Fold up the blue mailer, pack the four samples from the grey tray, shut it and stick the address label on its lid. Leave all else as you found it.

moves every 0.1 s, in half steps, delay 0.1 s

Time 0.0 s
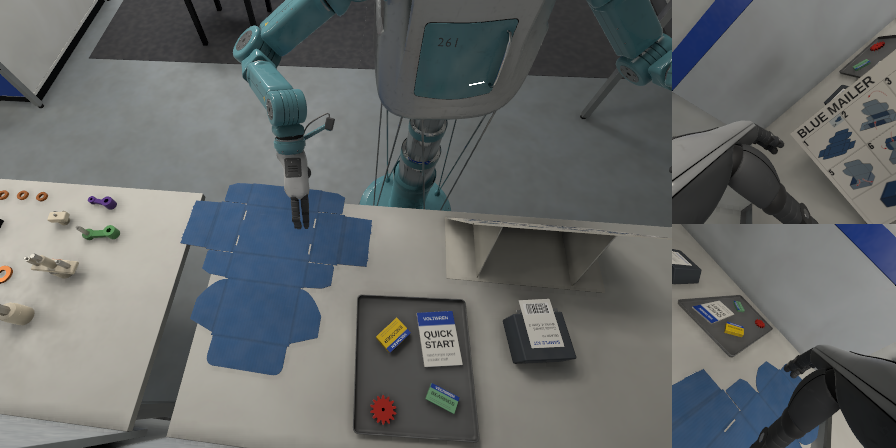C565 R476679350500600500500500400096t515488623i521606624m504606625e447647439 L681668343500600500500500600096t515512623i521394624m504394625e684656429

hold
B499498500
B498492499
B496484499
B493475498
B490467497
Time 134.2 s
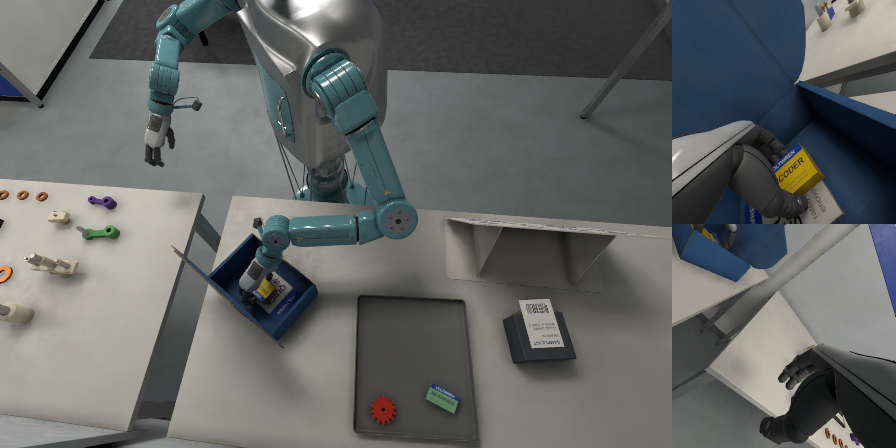C565 R365708412475597504468495406052t515513624i522580625m504580626e372671504 L438736316498600498564503577054t514488625i521419626m504419625e528685342

Lt501503500m500497500
hold
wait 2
L500494500
L500466500e502482482
L502436500
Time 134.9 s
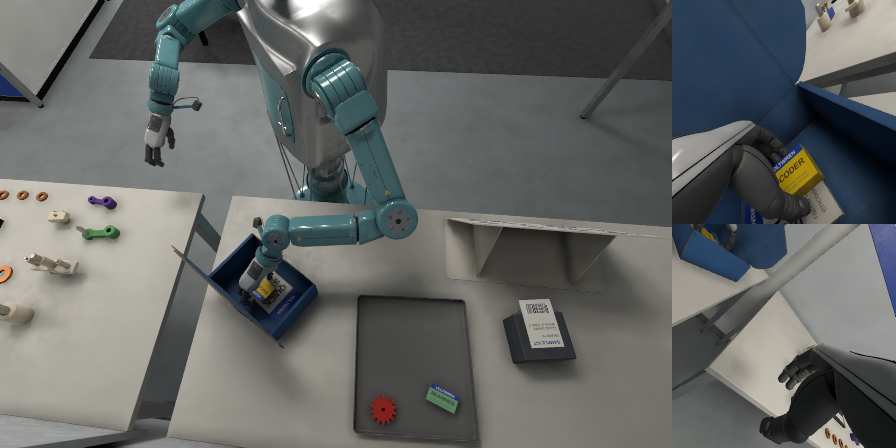C565 R365709412475597504468495405052t515513624i522580625m504580626e372672504 L439733316498600498564503577060t515491625i521416626m504416625e529683341

L502422502
L502422502
L502434502
L502452502
L502476502500500498500
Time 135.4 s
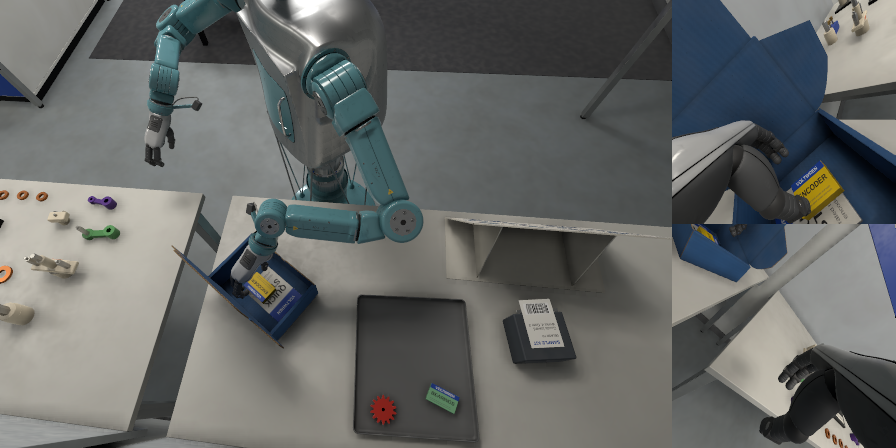C565 R365708412475597504468495406052t515513624i522580625m504580626e372672504 L439716316498600498564503577060t515491625i521416625m504416625e529676335

hold
L500500500
L500500500
L505500497t500502500i500497500m500497500
L532500476500492500500t500508500i500492500m500492500
L562500456500484500500t500513500i500487500m500486500
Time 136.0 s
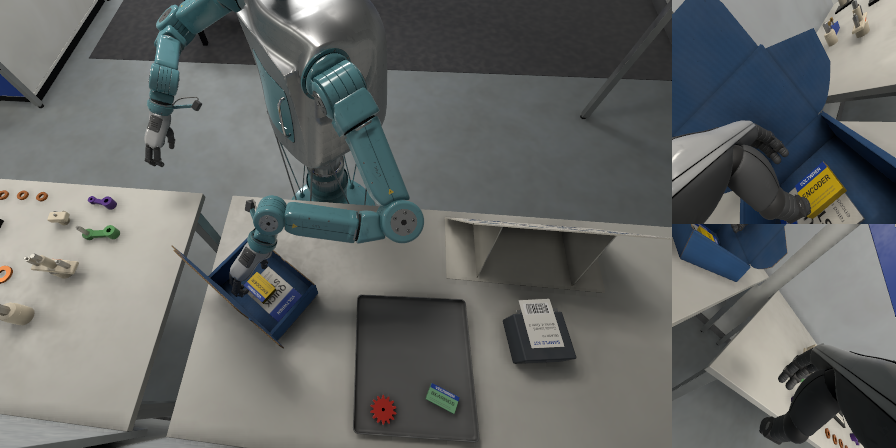C565 R365709412475597504468495406052t515513624i522580625m504580626e372672504 L442715315499600498563502578066t515493625i521413626m504413626e531674335

L580500446500480500500i500489500
L582500445500480500500
L580500444500480500500
L580500444500480500500
L580500444498480500500
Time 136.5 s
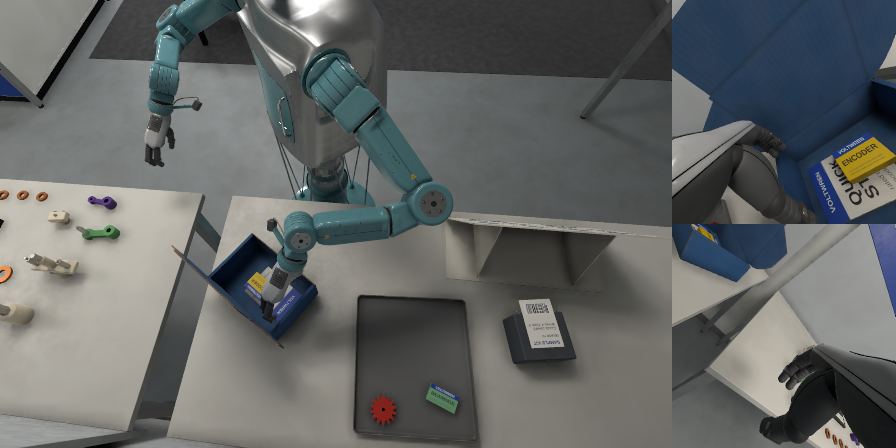C565 R365709412475597504468495405052t515513624i522580625m504580626e372672504 L461714302498600498549502587088t515504624i521402626m504402625e544670341

L580500442498480498500
L578500444500480498500
L578502444500480498500e521498523
L571508437498480498500e513496512
L564512428498480500500e502496500
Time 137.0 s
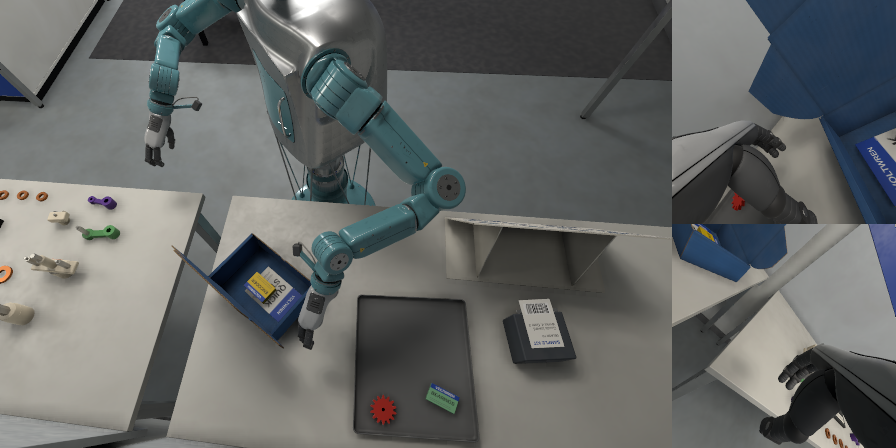C565 R365709412475597504468495405052t515513624i522580625m504580626e372672504 L482715287499600498533502594088t515504624i521402626m504402625e551671350

L561514425500480500500
L559514425500480500500
L559514425498480500500
L559514425498478500500
L558516427498480498500
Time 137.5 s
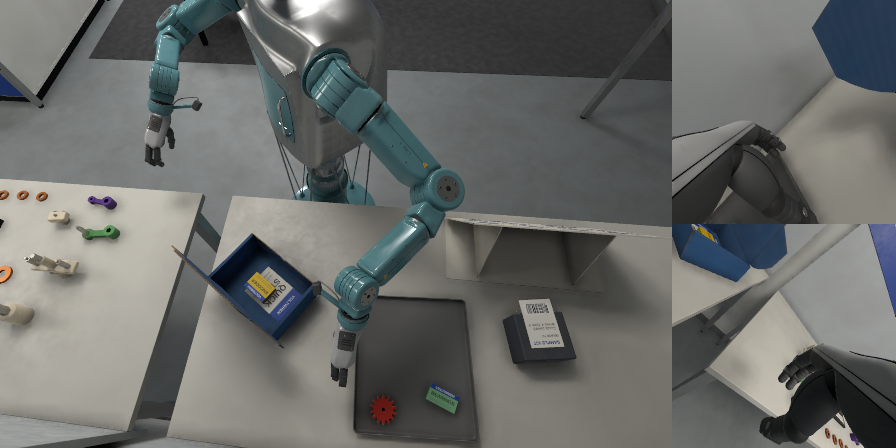C565 R365708412475597504468495406052t515513624i522580625m504580626e372672504 L498718267499600498515502599088t515504624i521402626m504402625e550670348

L559514425498480498500e482486469
L561514425498480500500e478484467
L559514425498480500500e473484464
L559516425498480500500
L554514431500482500500
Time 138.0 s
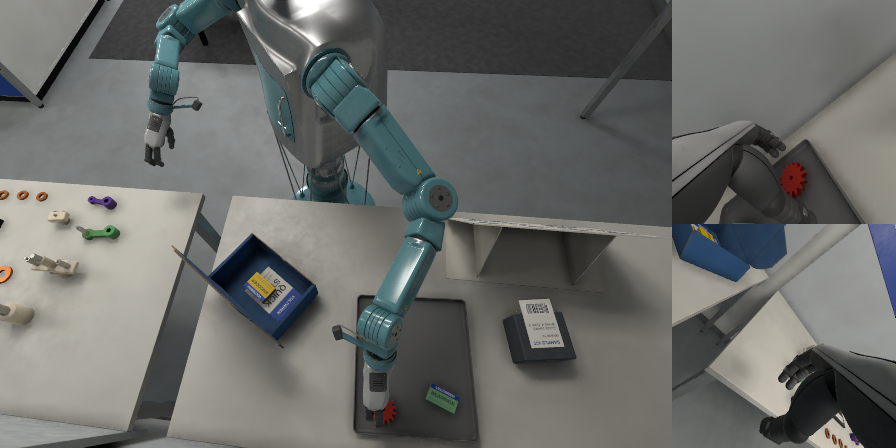C565 R365708412475597504468495406052t515513624i522580625m504580626e372671504 L515723246500600498495502600088t515504624i521402626m504402625e543666338

L534508456498488500500
L512502484
hold
L500500500500500498500
hold
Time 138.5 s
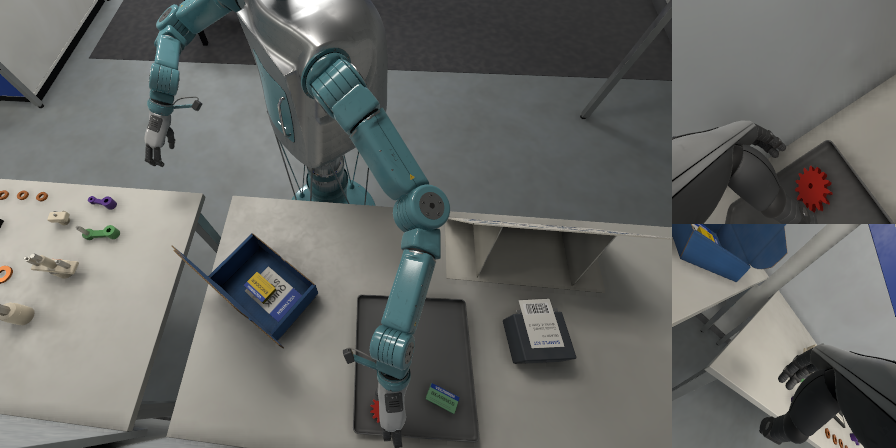C565 R365708412475597504468495406052t515513624i522580625m504580626e372671504 L520724240500600497490503599088t515504624i521402626m504402625e539665334

hold
L500504500500486500500t500498500i500502500m500502500
L500510500500472500500t500497500i500501500m501501500
L498512500500466500500t500491501i500505501m501503500
L498512498500464500500t499500500i499500500m501500500
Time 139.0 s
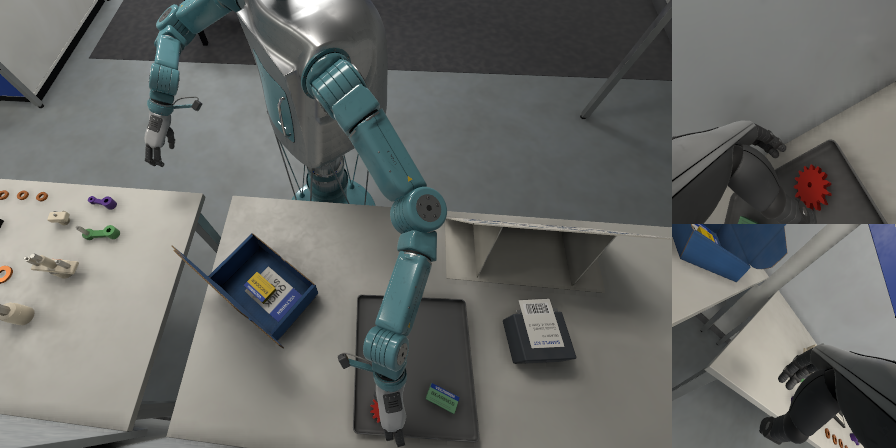C565 R365708412475597504468495406052t515513624i522580625m504580626e372671504 L520726240501600498474502596083t515501625i521404626m504403625e537666333

L500512498500464500500t500493501i500505501m500503500
L500512500500466500500t500503499i500499499m500501500
L500512500500466500500t500497500i500501500
L500512500500466500500t500490500i500505500m500504500
L500512500500464500500t500502500i500499500m499500500
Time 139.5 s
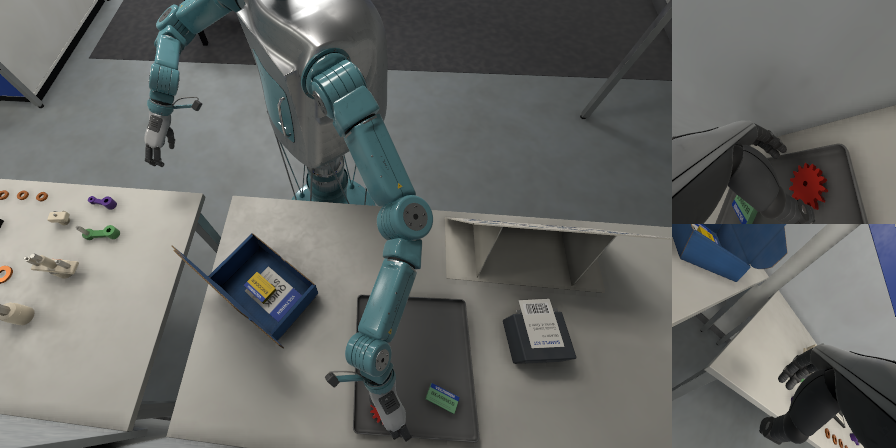C565 R365708412475597504468495406052t515513624i522580625m504580626e372671504 L520729240501600498445502583076t515496625i521407626m504405625e529669330

L500512500500464500500
L500512498500466498500t500508499m500498500
L500514498500468498500
L498520500500480500500
L498530502
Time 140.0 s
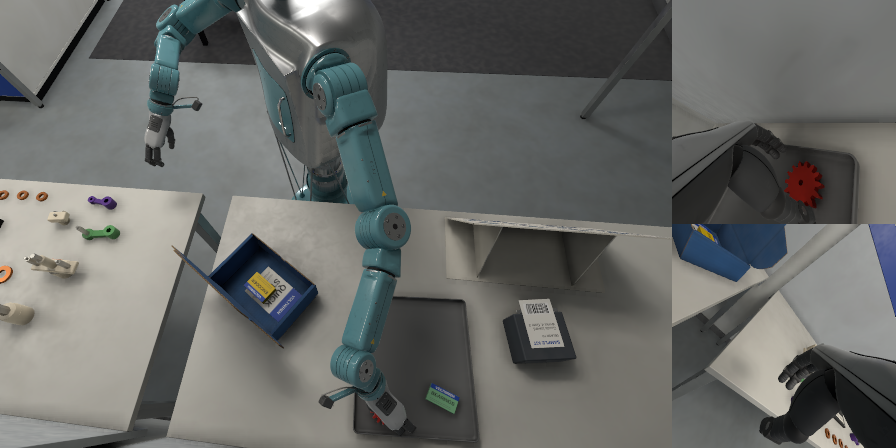C565 R365708412475597504468495406052t515513624i522580625m504580626e372671504 L520732240502600499424502565081t515501624i521405626m504405625e519670327

L500536500
L500534500
L500522500
hold
hold
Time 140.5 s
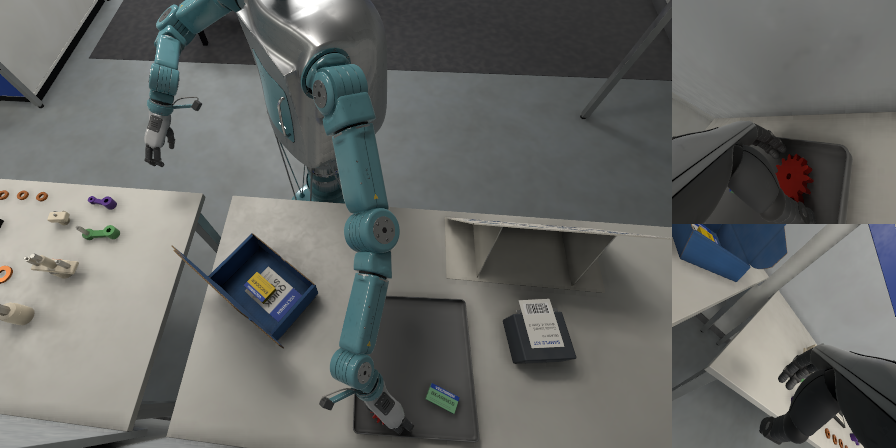C565 R365708412475597504468495406052t515513624i522580625m504580626e372671504 L520738240502600499424502564082t515502624i521405626m504405625e514672326

Lt500496501i500501500m500503500
Lt500490501i500507500m500508500
Lt500487500i500510500m500512500
Li500510500m500512500
Lt501489500i500510500m500512500
Lt501488500i500510500m500512500
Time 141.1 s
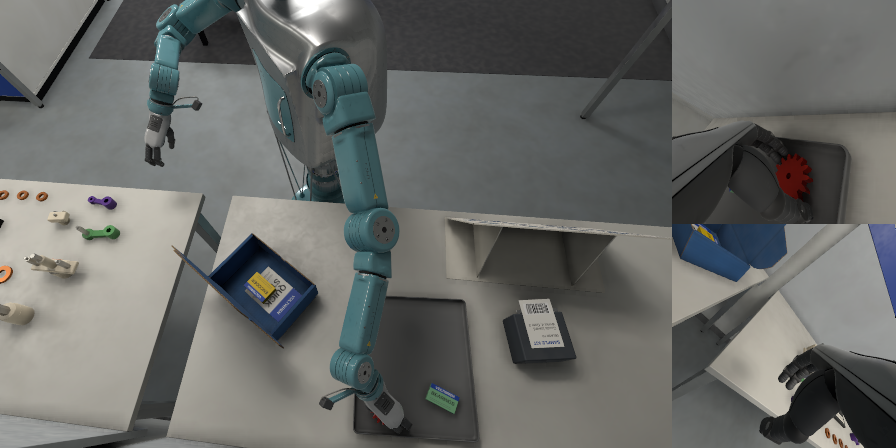C565 R365709412475597504468495406052t515513624i522580625m504580626e372671504 L519738240501600499424502565065t514495624i521414626m504416625e513672326

Lt501488500i500511500m500512500
Lt501500500i500512500m500500499
Lt500493500i500503499m500502499
L500506502t501484499i500506498m500504498
Lt501476498i500509498m500507499
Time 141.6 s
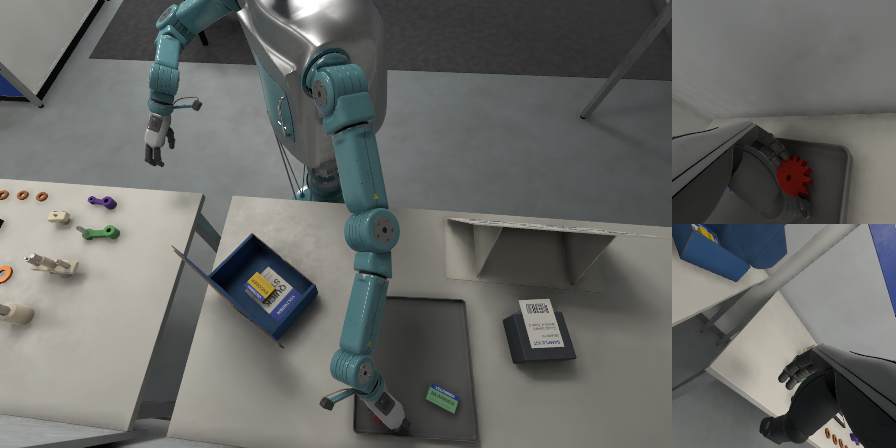C565 R365708412475597504468495406052t515513624i522580625m504580626e372671504 L520738240501600499424502564055t515493624i521424626m504423625e514672326

hold
Lt501477497i500511498m500509498
Lt501479497i500512498m500511498
L502504500
L502494500
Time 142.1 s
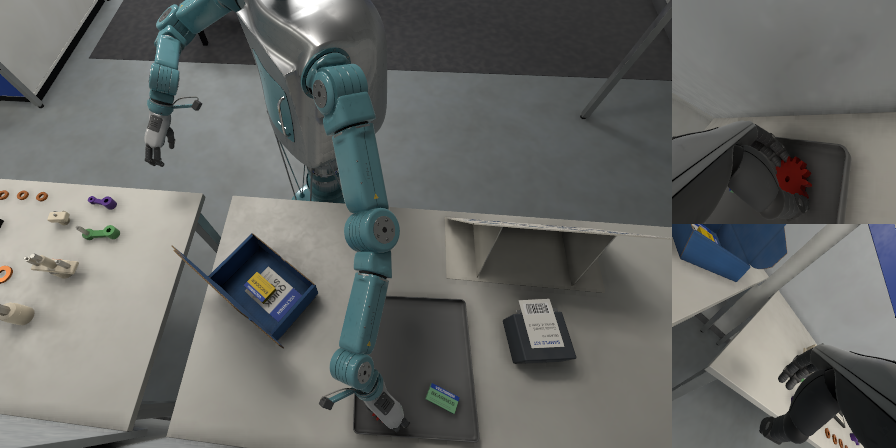C565 R365708412475597504468495406052t515513624i522580625m504580626e372671504 L519738240501600499424502565048t515489624i521426625m505425626e514672326

L502478500t501478497
L500446498
L500424500
L500444502
L500478502
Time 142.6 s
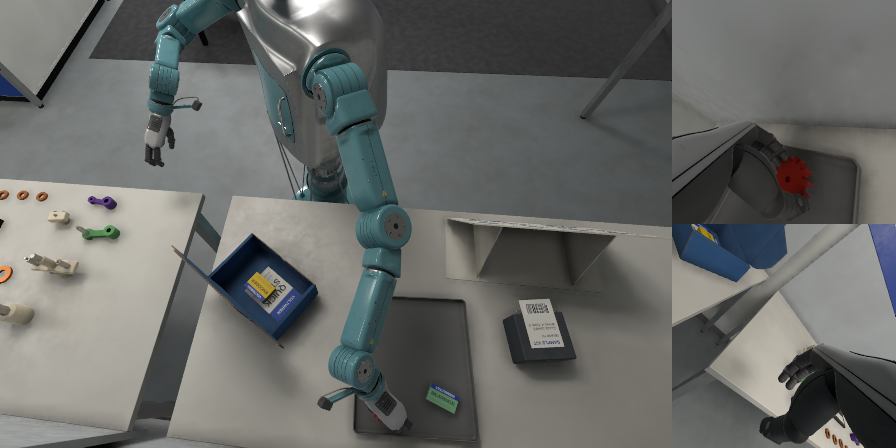C565 R365708412475597504468495405052t515513624i522580625m504580626e372671504 L520726240502600498424503564048t515489624i521427625m505425626e521669327

L500498500
hold
L497498504500502500500
L485494522500514500500e540498516
L468490542500528500500e569498529
